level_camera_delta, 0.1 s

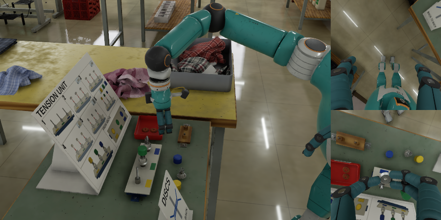R -3 613 890, 7 100 -2, 15 -3 -99, 17, tips 0 -19 130, 12 15 130, -12 15 130. L 349 450 518, 0 100 0, -63 0 77, 126, tips 0 75 145, 12 -74 147, -12 -74 147. Camera 734, 0 52 85, 100 0 0

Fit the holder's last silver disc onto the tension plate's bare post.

R477499454501470509485t500503499i500497499m500497499 L500500500500500500500
